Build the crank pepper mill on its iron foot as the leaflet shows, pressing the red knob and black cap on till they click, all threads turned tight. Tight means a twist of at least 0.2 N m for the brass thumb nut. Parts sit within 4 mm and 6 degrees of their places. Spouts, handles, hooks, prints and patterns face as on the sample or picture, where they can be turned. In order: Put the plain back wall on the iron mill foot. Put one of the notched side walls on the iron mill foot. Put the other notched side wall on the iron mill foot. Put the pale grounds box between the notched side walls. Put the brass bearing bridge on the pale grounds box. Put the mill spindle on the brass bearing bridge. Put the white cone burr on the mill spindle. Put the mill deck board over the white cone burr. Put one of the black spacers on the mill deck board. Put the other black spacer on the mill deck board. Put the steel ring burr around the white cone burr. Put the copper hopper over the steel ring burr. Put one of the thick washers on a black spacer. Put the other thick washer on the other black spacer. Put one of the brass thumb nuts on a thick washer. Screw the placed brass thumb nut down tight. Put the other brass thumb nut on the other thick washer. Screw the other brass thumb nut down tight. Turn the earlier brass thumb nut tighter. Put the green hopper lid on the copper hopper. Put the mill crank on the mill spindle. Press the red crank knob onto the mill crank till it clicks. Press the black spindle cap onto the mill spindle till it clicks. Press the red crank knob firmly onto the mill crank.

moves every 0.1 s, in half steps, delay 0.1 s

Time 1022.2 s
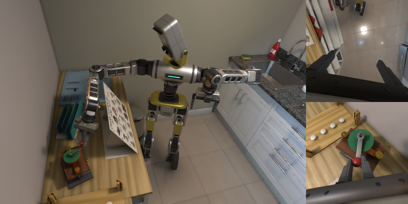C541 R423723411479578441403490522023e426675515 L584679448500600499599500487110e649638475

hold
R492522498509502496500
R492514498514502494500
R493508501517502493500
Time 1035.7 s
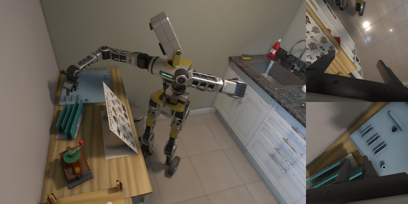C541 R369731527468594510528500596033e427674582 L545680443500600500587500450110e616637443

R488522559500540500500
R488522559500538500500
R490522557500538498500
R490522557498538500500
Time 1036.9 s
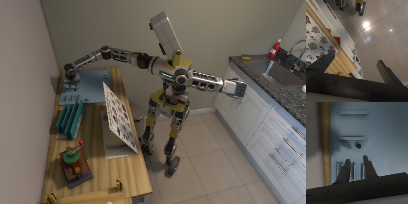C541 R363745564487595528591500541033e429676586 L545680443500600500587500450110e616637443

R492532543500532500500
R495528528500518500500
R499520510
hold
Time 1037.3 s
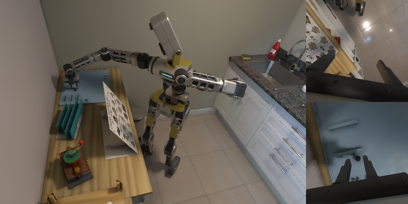C541 R361751574494595530598500520033e428678584 L545680443500600500587500450110e616637443

hold
hold
R500512500
R502524498
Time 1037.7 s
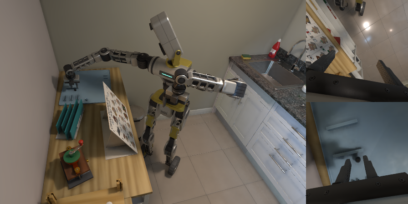C541 R361753574494595530598500520033e428679584 L545680443500600500587500450110e616637443

R500530498
R500528498e495502485
R500522500
R500512500
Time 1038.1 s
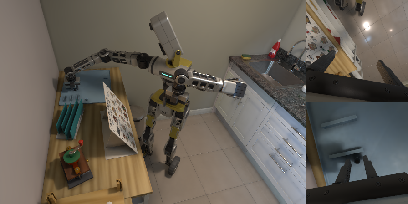C541 R361758573494595531598500520033e427680581 L545680443500600500587500450110e616637443

R500506500
R500502500
hold
R500500500500500500468
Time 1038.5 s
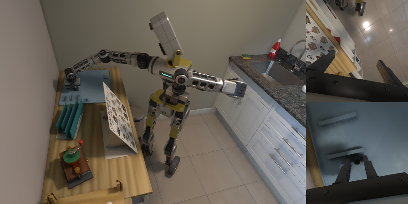C541 R361760573494595530598500520033e427680580 L545680443500600500587500450110e616637443

hold
hold
hold
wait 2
R500480500
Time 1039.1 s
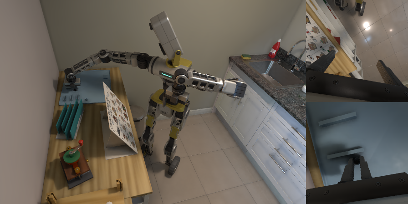C541 R361760573494595530598500520016e427680580 L545680443500600500587500450110e616637443

R500456500
R500428500
R500412500
R500404500
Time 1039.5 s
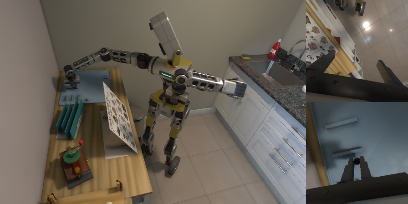C541 R361751573493595530598500520016e428677584 L545680443500600500587500450110e616637443

R500404500
R500404500
R500404500
R500412502
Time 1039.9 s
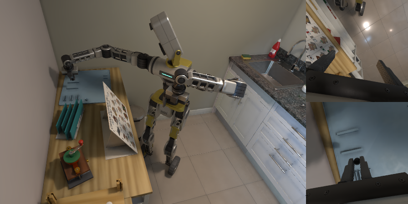C541 R361731573493595530598500520016e429674588 L545680443500600500587500450110e616637443

R500424500
R500446500
R500468500
R500486500
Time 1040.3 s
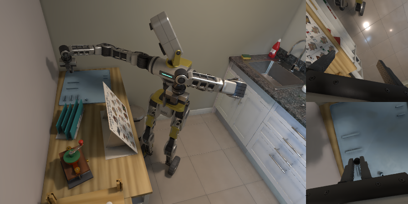C541 R361715573493595530598500520016e429672588 L545680443500600500587500450110e616637443

hold
hold
hold
B500500502
B500500509
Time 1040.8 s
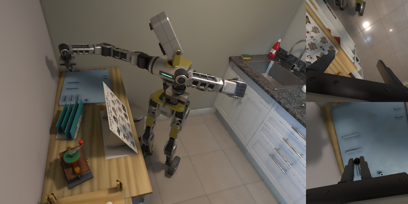C541 R361713573494595530598500520016e429672587 L545680443500600500587500450110e616637443

B500500520
R500500498 B500500531
R501500496 B500500541
L502500500 B500500550
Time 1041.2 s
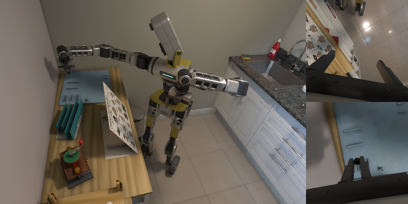C541 R360713563492595530597500525016e427672581 L550680443500600500589500455110e621637447

R500500498 B500500559
R500500498 B500500566
L502500499 B500500571
B500500576
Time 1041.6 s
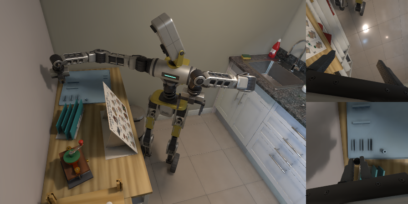C541 R359713530487595528591500541016e423672558 L567680444500600500596500471110e637638460

R501498498 B500500579
R501498498 B500500581
B500500582
B500500581
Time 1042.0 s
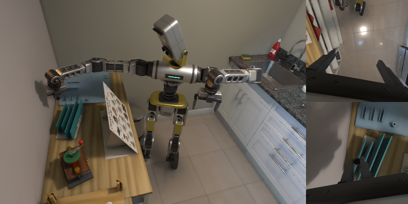C541 R368713485481595525579500561016e423672528 L590680450500600500600500493110e654638481

B500500578
B500500573
B500500568
R499500501 B500500561
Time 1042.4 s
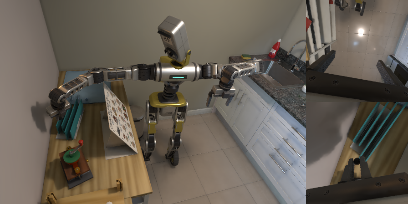C541 R386713444476595520563500578016e430672498 L611680461500600500599500517110e666638506

B500500554
B500500545
R498500501 L497500500 B500500535
B500500525
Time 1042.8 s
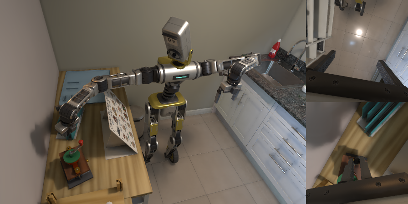C541 R405713418473595515549500587016e439672478 L624680471500600500595500533110e670638525

R497502502 B500500515
R498502504 L499500498
hold
hold
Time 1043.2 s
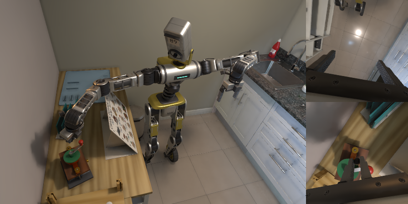C541 R411713411472595514545500590016e442672473 L627680475500600500593500537110e671638531

hold
hold
R507492481500490500500
R514482463500480500500
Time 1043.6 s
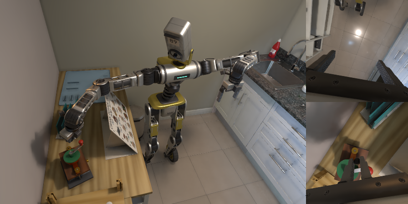C541 R411713411472595514544500590016e442672473 L627680475500600500593500537110e671638531

R521474447500474500500
R523474443500472500500
R520486449500476500500
R512502464499482503500
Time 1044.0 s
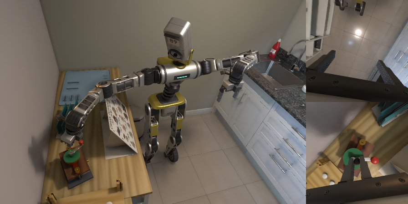C541 R416708400471595508526500596016e448670466 L627680475500600500593500537110e671638531

R505510482498490501500
R501510494
R500506500
hold
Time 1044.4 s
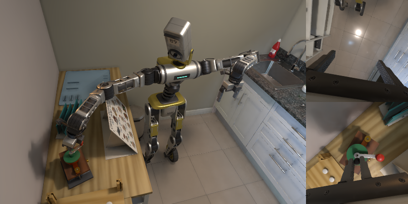C541 R417710397470595506520500598016e450670463 L627680475500600500593500537110e671638531

hold
hold
R496506500
R491514501
R489518502
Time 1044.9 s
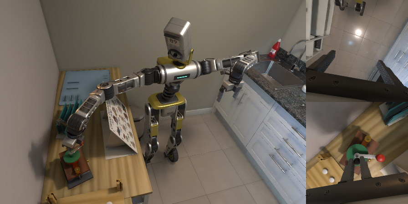C541 R416711397470595506520501598016e450670463 L627680475500600500593500537110e671638531

R489518502
R493516500
R497512499
R500510500503500501500
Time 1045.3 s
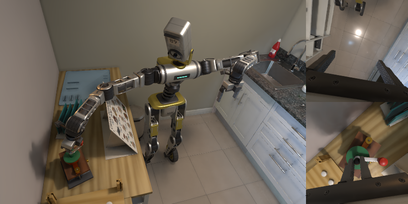C541 R414714397470595506520501598016e450671463 L627680475500600500593500537110e671638531

R498510501
R500510500500500500500
R500508500
hold
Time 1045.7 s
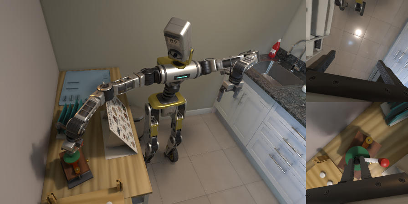C541 R414717397470595507521500598016e450671462 L627680475500600500593500537110e671638531

R500502500
hold
hold
R500504500
R500506500502500499500
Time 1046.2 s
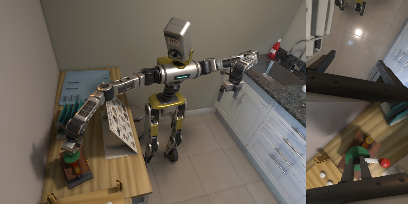C541 R414717397470595506521500598016e450672463 L627680475500600500593500537110e671638531

R500508500
R500508500502500499500
R497510499502500499500
R497514499
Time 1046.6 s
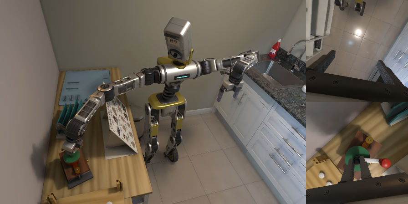C541 R414718397470595507520499598016e450672462 L627680475500600500593500537110e671638531

R497518499503500498500
R497522499
R494524499503500498500
R494526499503500498500
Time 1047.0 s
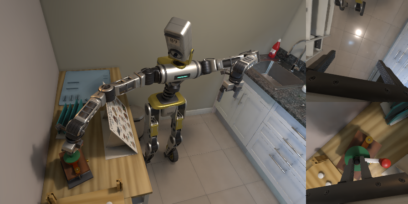C541 R414719397470595508520498598017e452672461 L627680475500600499593500537110e671638531

hold
hold
hold
R496512500
R497506499
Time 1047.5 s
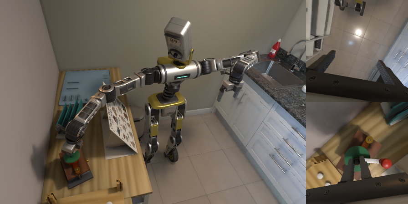C541 R414719397471595509520497598016e452672460 L627680475500600499593500537110e671638531

R499498498
R500492500
hold
R501494502
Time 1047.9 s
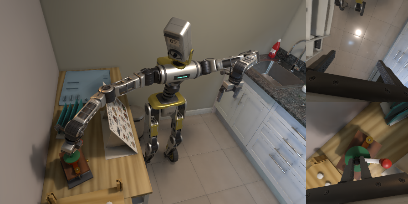C541 R414718397471595509520497598016e453672460 L627680474500600500593500537110e671638531

hold
hold
R500498500
R500498500500500500511
hold
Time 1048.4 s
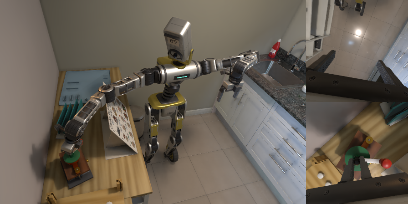C541 R414718397471595509520497598016e452672460 L627680475500600500593500537110e671638531

hold
hold
R502498499
R502492499
R500484500
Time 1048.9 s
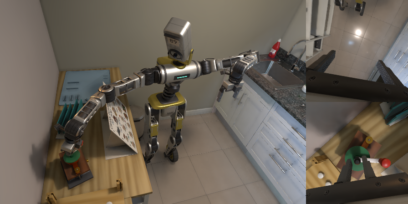C541 R414717397471595509520497598027e452671460 L627680475500600500593500537110e671638531

R500478500
R498478501500500500473
R492488503
R488496503
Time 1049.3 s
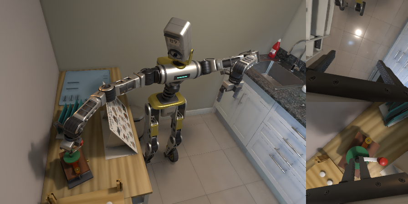C541 R414713397471595509520497598000e453670459 L627680475500600500593500537110e671638531

R489500502
hold
R499504498
R499508498
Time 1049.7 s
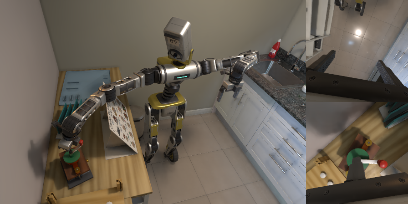C541 R412713397471595509520497598000e453670459 L627680475500600500593500537110e671638531

R500510500
R500510500
R498510501
R498514501
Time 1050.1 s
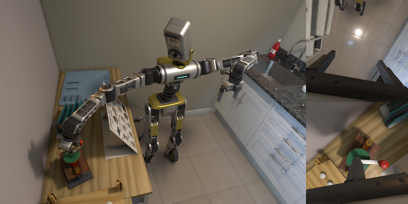C541 R412714397471595509520497598000e453670459 L627680475500600500593500537110e671638531

R497518502
R496522500
R496526500
R496528500
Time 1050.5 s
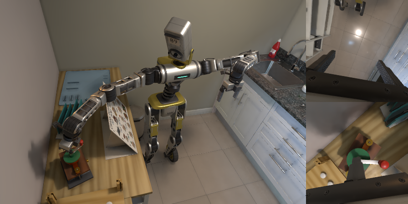C541 R412715397471595508520498598000e453670459 L627680475500600499593500537110e671637531

hold
R494528502
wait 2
R494522502
R496516500
R497508502
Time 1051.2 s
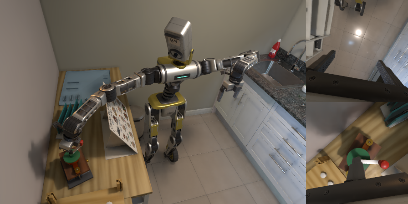C541 R412715397471595508520498598000e453670459 L627680475500600499593500537110e671638531

R497500502
R498494501
R503490501503500501527
R509490499
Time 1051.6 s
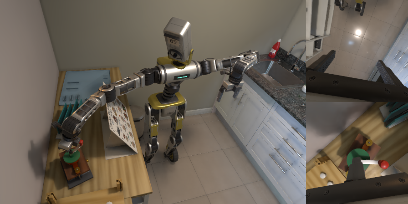C541 R412714397471595509520497598003e453670459 L627680475500600500593500537110e671638531

R512496497500500500500
R511506498
R504514500
R500518500
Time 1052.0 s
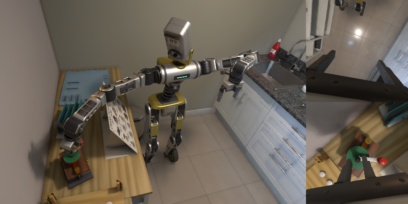C541 R414714397471595510520496598027e453670459 L627680475500600500593500537110e671638531

R500518500
R500518500
R498516501
hold
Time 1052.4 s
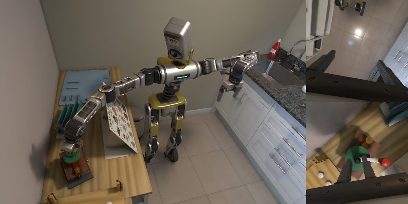C541 R414717397471595510520496598027e453671459 L627680475500600500593500537110e671638531

R500504500
hold
R500500500500500500473
hold
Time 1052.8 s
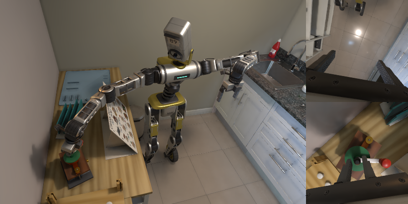C541 R414718397471595510520496598027e453672460 L627680475500600500593500537110e671638531

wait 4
R500496500
R500492500
R502492499
hold
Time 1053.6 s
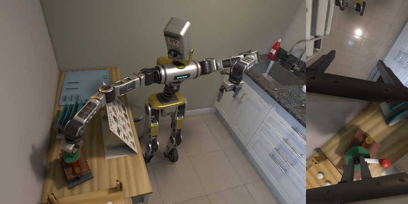C541 R414718397471595510520496598016e453671459 L627680475500600500593500537110e671638531

hold
hold
R500502500
R500504500
R500504500
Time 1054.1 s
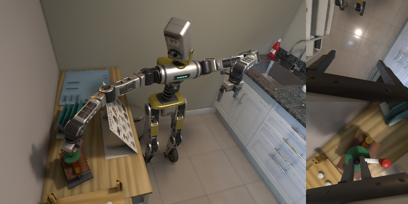C541 R414718397471595510520496598016e453671459 L627680475500600500593500537110e671638531

R500504500
hold
hold
R500500500500500500511
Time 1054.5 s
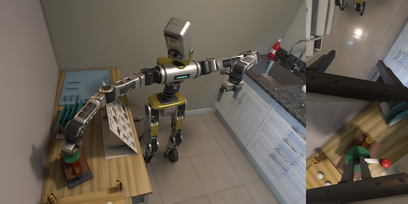C541 R414718397471595510520496598016e453672459 L627680475500600500593500537110e671638531

hold
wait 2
R500498500
R500490500
R500480500
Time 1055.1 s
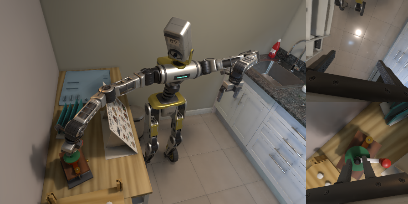C541 R414718397471595510520496598027e453672459 L627680475500600500593500537110e671638531

R500462500
R501446502500500500519
R501430502
R500424500500500500529
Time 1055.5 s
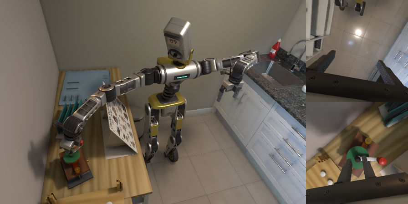C541 R414710397471595509520496598031e454669459 L627680475500600500593500537110e671638531

R502434499
R500452500
R498474501
R500492500
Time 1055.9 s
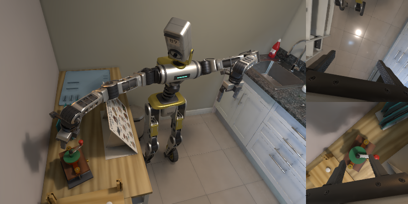C541 R414697397472595509520497598060e458662455 L627680475500600500593500537110e671638531

hold
hold
R502506503499488498500
R504510510500476496500
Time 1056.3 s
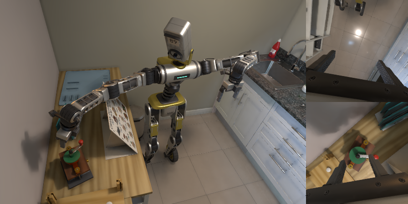C541 R414696397471595509520496598060e459661455 L627680475500600500593500537110e671638531

R504512514500468496500
R509512513498464494495
R510512515498464494500
R510512515500464493492
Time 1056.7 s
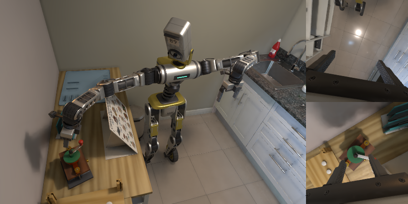C541 R415698399473596503499497600055e449666464 L627680475500600500593500537110e671638531

R509512513500464493500
R509512513501464494494
R507514515501464494500
R510514515501464494500
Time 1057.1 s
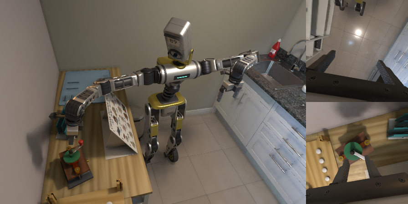C541 R417700402477597496472497596041e443669471 L627680475500600500593500537110e671638531

R510512515500464493500
R510512515503464493500
R508512516503464493500
R508512516503464493497
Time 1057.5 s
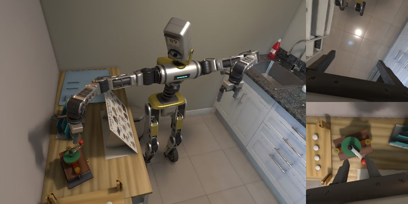C541 R419703405483598492447498585041e440671477 L627680475500600500593500537110e671638531

R508512516503464493500
R510512515504464495500
R508512516502464496500
R508514516502464496500
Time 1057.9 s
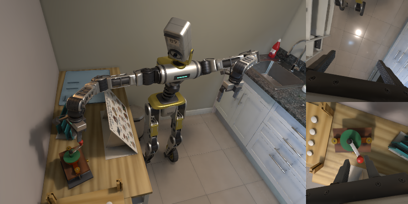C541 R421706409490599491427499568038e438672482 L627680475500600500593500537110e671638531

R508520516504468495500
R509526513505474497500
R504524507503486498500
R501516502
